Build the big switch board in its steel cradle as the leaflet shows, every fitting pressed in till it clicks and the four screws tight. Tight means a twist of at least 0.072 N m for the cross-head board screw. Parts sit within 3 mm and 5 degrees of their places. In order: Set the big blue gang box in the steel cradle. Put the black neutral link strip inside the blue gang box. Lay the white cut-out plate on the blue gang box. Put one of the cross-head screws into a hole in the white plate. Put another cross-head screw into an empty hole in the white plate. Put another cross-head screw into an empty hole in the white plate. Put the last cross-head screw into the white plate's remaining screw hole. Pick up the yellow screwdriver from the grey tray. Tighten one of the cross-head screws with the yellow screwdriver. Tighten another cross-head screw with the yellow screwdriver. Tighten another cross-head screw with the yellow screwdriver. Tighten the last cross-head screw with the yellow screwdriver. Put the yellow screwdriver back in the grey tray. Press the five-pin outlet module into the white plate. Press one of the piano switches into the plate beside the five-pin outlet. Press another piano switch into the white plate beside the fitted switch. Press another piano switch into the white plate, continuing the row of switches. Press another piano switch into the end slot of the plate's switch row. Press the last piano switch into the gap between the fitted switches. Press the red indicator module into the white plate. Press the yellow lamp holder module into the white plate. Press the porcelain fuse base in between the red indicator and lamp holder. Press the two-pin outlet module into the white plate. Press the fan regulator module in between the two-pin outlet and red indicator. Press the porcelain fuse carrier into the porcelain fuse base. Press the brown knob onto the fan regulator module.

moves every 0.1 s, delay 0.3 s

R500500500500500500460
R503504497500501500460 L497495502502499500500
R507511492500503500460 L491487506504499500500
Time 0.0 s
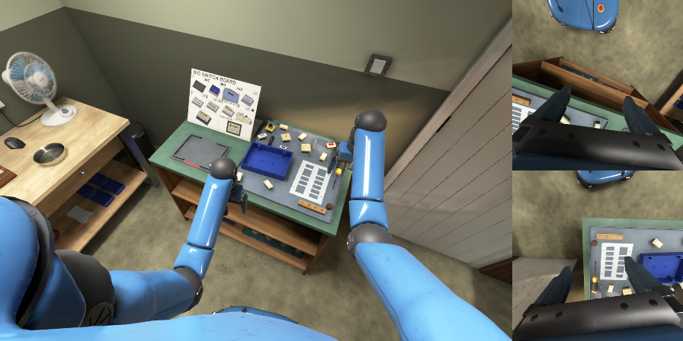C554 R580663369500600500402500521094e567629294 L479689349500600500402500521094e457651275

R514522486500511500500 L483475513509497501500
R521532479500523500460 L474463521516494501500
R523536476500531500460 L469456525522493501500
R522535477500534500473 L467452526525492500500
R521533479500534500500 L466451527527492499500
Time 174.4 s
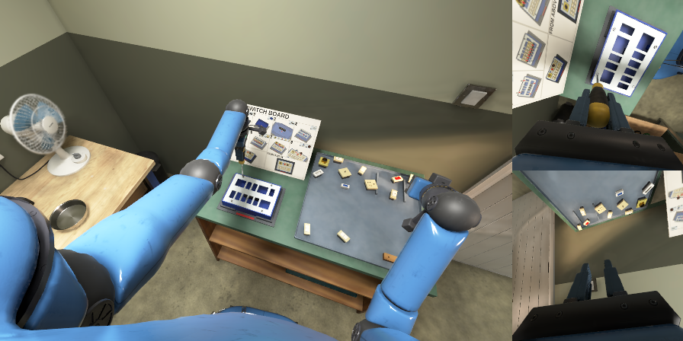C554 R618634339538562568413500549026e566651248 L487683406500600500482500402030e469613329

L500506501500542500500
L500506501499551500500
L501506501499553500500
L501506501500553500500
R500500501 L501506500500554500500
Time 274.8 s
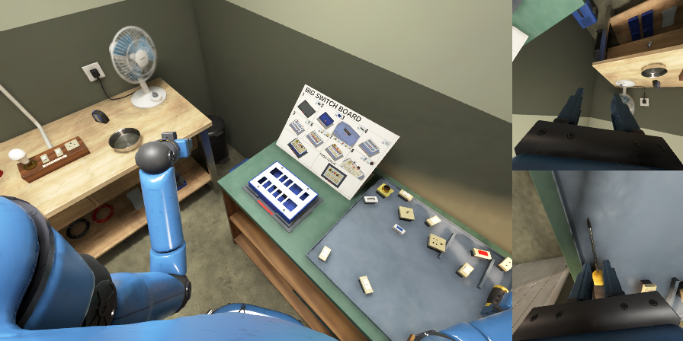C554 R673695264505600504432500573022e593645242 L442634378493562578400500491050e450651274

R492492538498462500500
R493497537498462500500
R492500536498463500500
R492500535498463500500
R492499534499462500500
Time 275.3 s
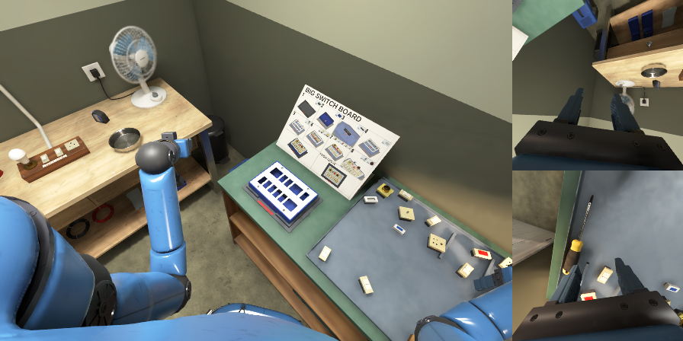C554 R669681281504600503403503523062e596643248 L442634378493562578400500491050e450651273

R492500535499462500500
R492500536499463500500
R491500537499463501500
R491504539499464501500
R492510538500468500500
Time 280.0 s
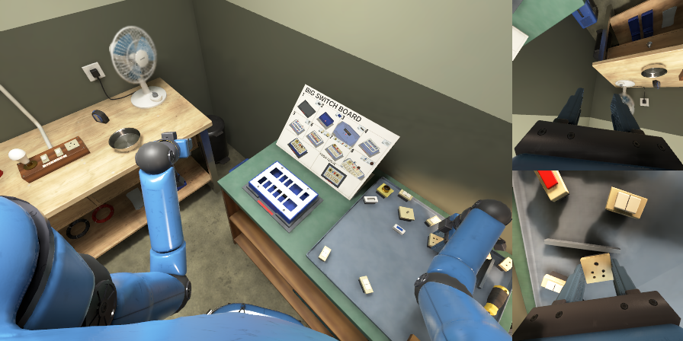C554 R661698319500600500450500413048e600634268 L442634378493562578400500491050e450651273

R465463509500491501500
R448481514500488500500
R440493516500485499500
R438498517501483499500
R437501517502482499500
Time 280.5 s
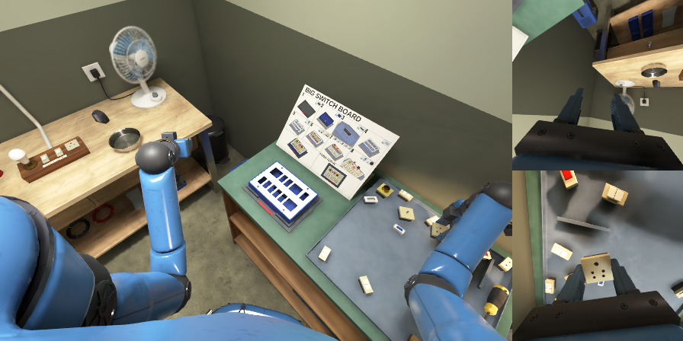C553 R650679322500600501460501408048e595637268 L442634378493562578400500491050e450651274

R438501517503482499500
R438500517503481499500
R437500517502480500500
R437501517500479500500
R437501517500479500500
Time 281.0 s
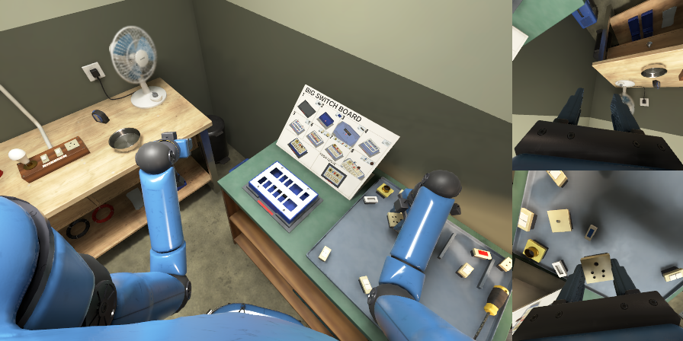C554 R616678332503600505491505401048e577645264 L442634378493562578400500491050e450651273

R437500517500480500500
R438500517500481501500
R438500517500481501500
R437500517499481501500
R437500517498483501500
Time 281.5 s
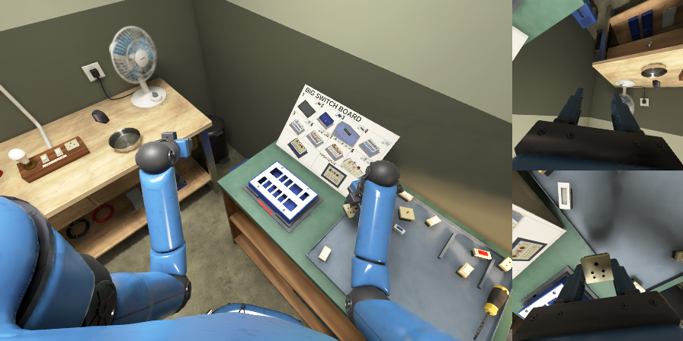C554 R581678341502600507530506405048e565647264 L442634378493562578400500491050e450651273

R438501516498484500500
R443502514497486500500
R450505512497489501500
R465510509498493501500
R481514505499497500500
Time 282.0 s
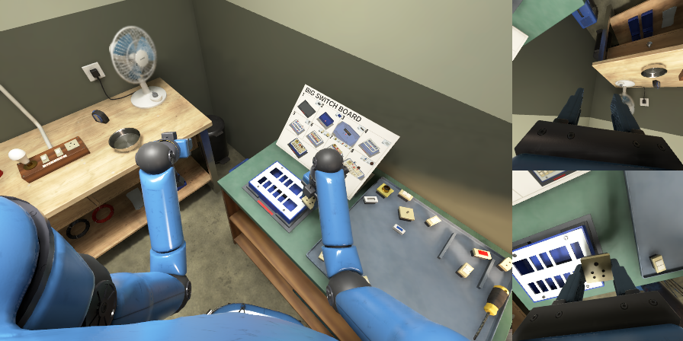C554 R548678350500600504559503419048e555644271 L442634378493562578400500491050e450651273

R492513502499499500500
R498509500
R500504500
R500502500
R500501500
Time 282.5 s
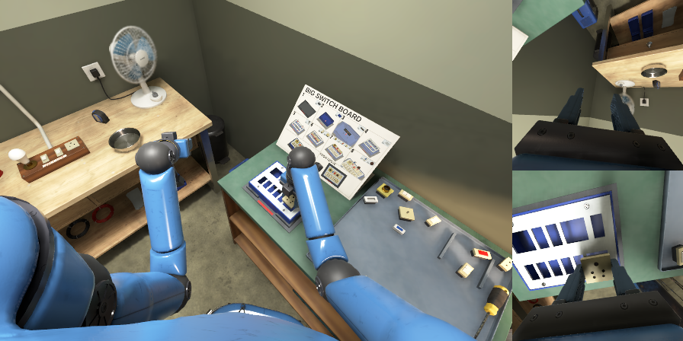C554 R534684354500600500566500425048e549641277 L442634378493562578400500491050e451651273

hold
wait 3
R500503499500499500500
R501506498
R501508498
R500510499
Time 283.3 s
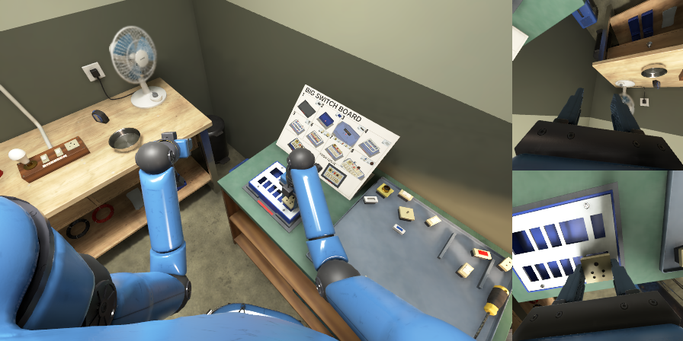C554 R534685354500600500566500425048e549641276 L442634378493562578400500491050e450651273

R500512500
R500513500
R500512500
R500514500
R500515500500500500500
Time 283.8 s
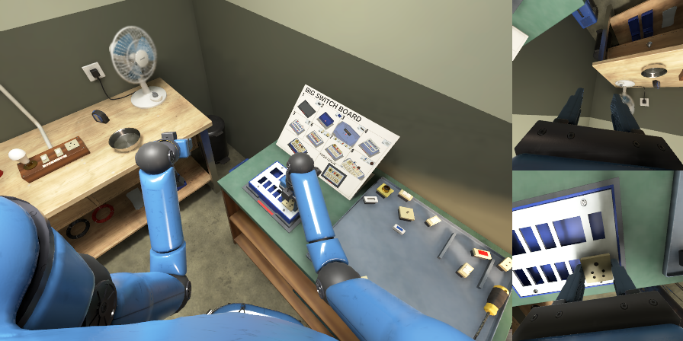C554 R534690353500600500567500426048e549642275 L442634378493562578400500491050e450651273

hold
hold
hold
R500507500
R500501500500500500510
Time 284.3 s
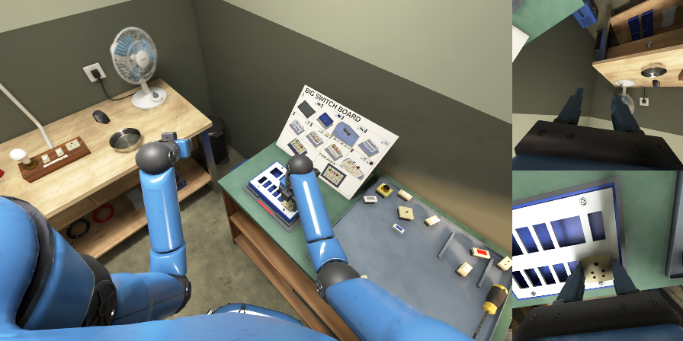C553 R534692355500600501567500426048e549642277 L442634379493562578400500491050e451651275

R500500500500500500508
hold
hold
hold
hold
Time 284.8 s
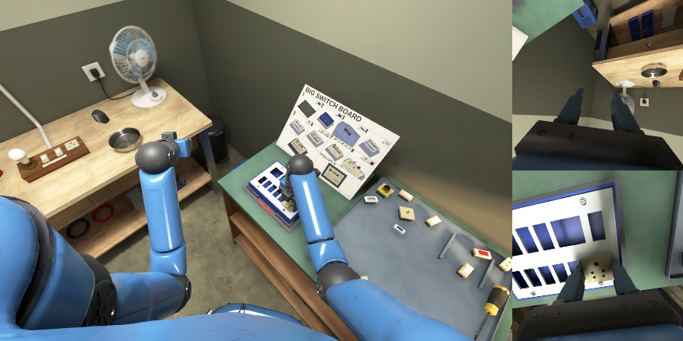C554 R534691353500600500567500426048e549642275 L442634378493562578400500491050e450651273

hold
hold
R501488499
R504477495500500500506
R517476480503504501500
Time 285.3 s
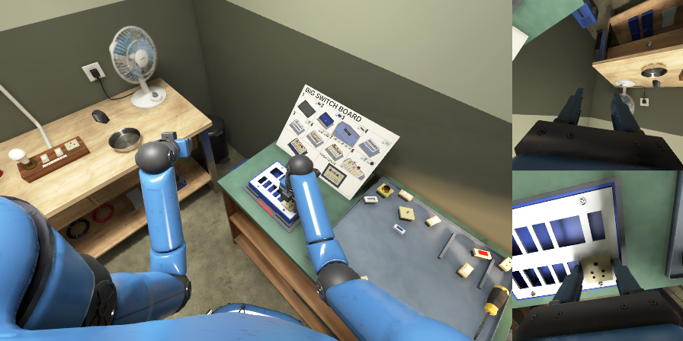C554 R534692353500600500567500426056e549642275 L442634378493562578400500491050e450651273

R531481463505508501500
R539490452505511501500
R542497449505512501500
R543500448503513500500
R542501448501514499500
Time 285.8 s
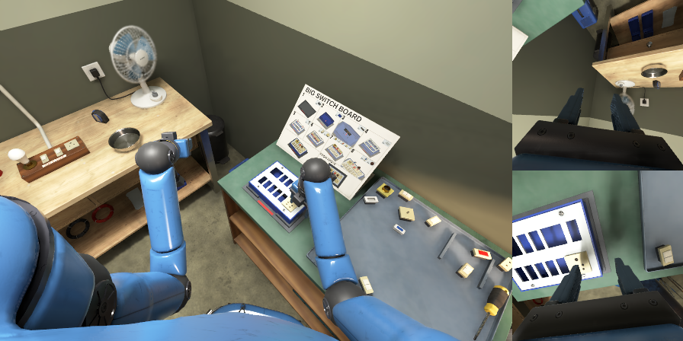C554 R544681342499600506561505421062e553647266 L442634378493562578400500491050e451651273

R542501448500515499500
R543501448500515500500
R543501447500514499500
R542502448499513498500
R540505450497511499500
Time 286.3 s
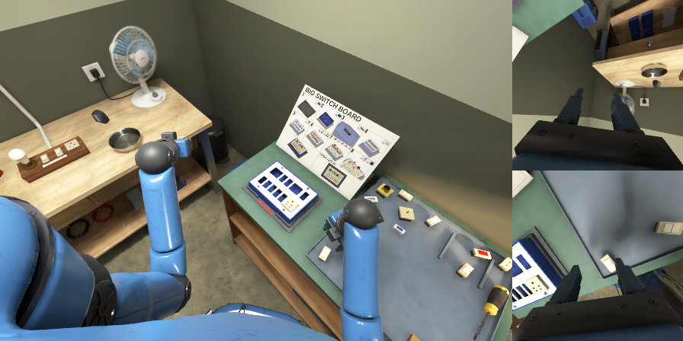C554 R567681314501599511538510408062e558653236 L442634378493562578400500491050e451651273

R535510456495509500500
R522518470493506501500
R510523485493503502500
R504518494495501502500
R502511498
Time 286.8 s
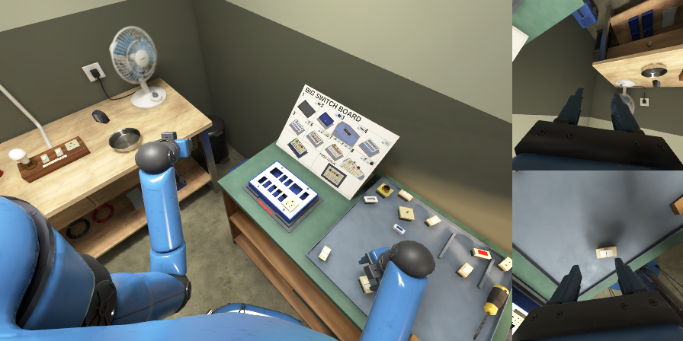C553 R587684288502600507518506402062e550652219 L442634378493562578400500491050e450651274

R500506499499500500500
R500503499
hold
hold
hold
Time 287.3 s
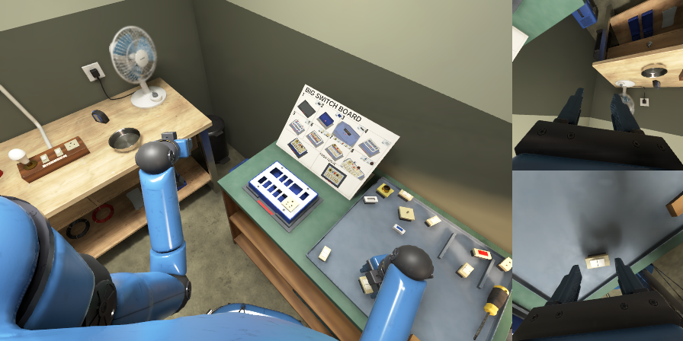C554 R589691285500600500517500401062e549652219 L442634378493562578400500491050e450651273

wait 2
R500505500
R500511501
R500514501
R500514500
R500511500
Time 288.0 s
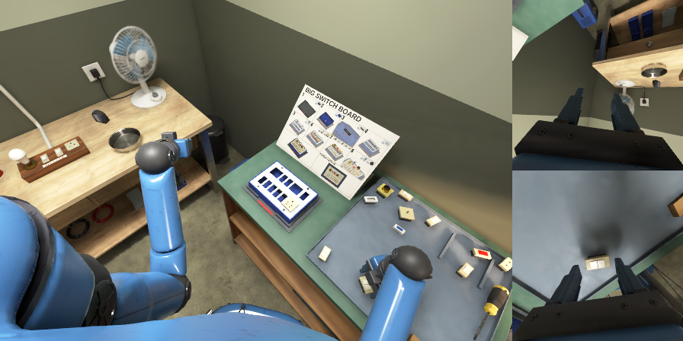C554 R589693286500600500517500401062e549652219 L442634378493562578400500491050e451651274

R500506500
hold
hold
R500500500500500500460
R500500500500500500460
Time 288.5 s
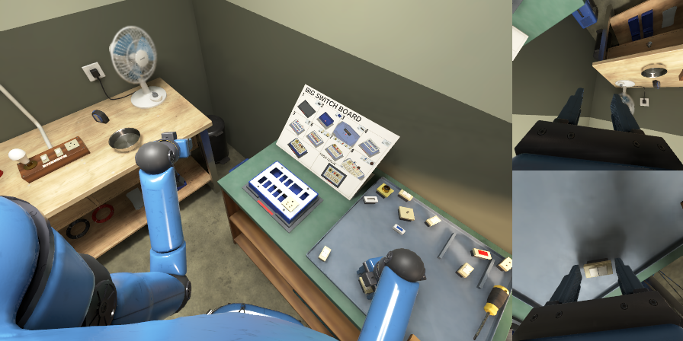C554 R589699286500600500517500401062e548651218 L442634378493562578400500491050e450651273

R500500500500500500460
hold
R500500500500500500460
R500500500500500500460
R500500500500500500490
R500500500500500500490
R500500500500500500490
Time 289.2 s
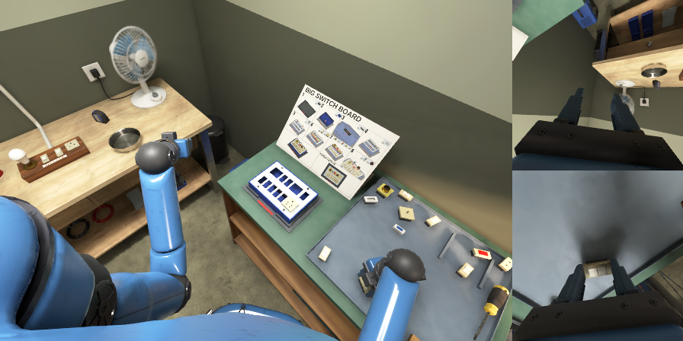C554 R589699286500600500517500401047e548651218 L442634378493562578400500491050e451651274

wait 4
R500488500501500499500
R499474502503501498500
R495459509508503497500
R488450519511506496500
R475464533509511499500
R463484546505516503500
R457495553502519506500
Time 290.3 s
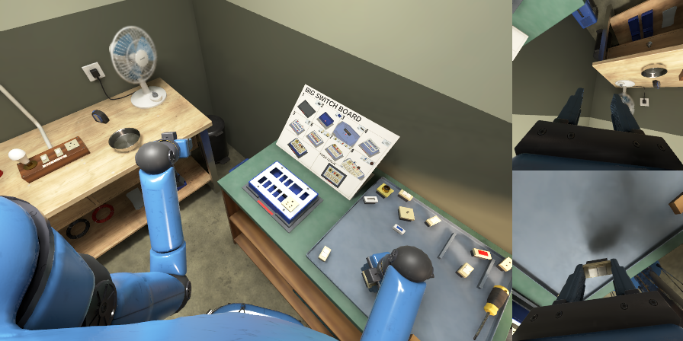C554 R587685289504600509513508401047e548651217 L442634378493562578400500491050e450651273

R456499554502520507500
R456500553501522507500
R456500552500523507500
R456499552499522506500
R456500552497522505500
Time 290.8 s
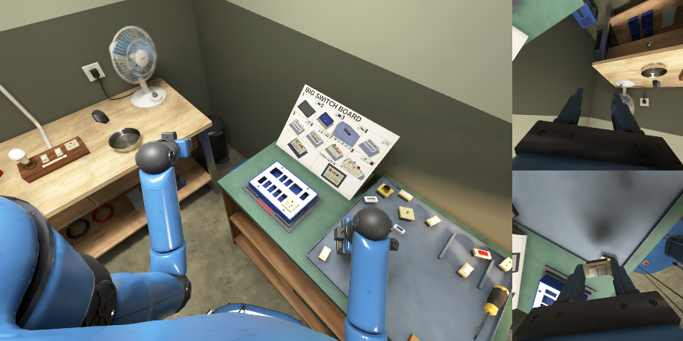C554 R567678314503599515480515403047e557653231 L442634378493562578400500491050e450651273

R456500552496522504500
R457500551495520503500
R459501548493518501500
R463503543493515500500
R473508532496510500500
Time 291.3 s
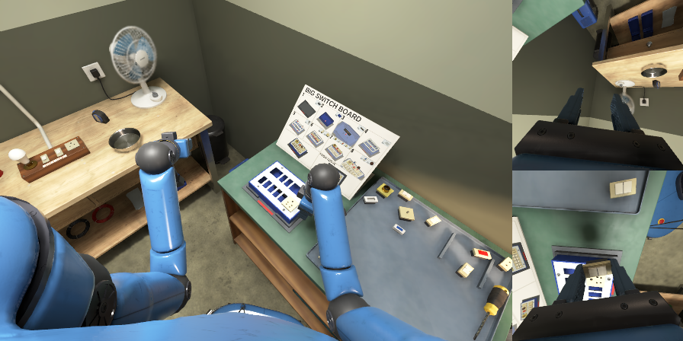C554 R543678343499600509441507420047e554649260 L442634378493562578400500491050e450651273

R483514520498506500500
R492514508
R498509502
R501505500
R501503500
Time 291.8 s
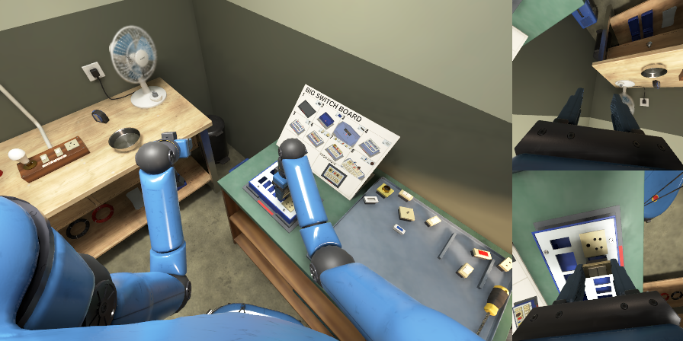C554 R528683360501600499426500433047e546637283 L442634378493562578400500491050e451651273

hold
hold
hold
hold
hold
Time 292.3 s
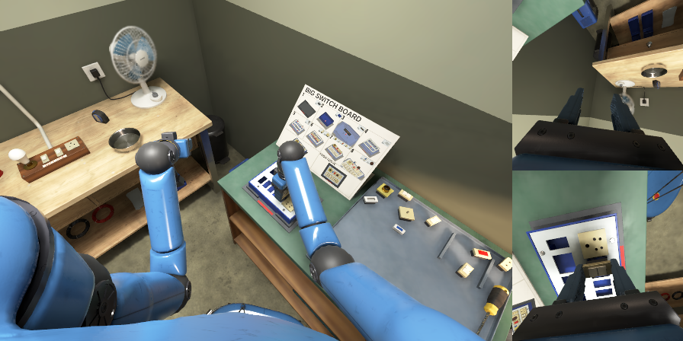C554 R528685361500600500426500433047e546637283 L442634378493562578400500491050e451651273

R500503500
R499507501501500501500
R499509500
R500510500
R500512500
R500513500
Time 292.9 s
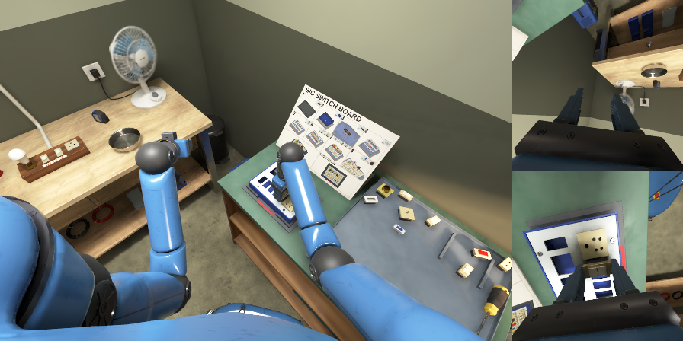C554 R528687361500600501426500433047e546637283 L442634378493562578400500491050e451651273

R500512499
R500514499
R500515499
hold
hold
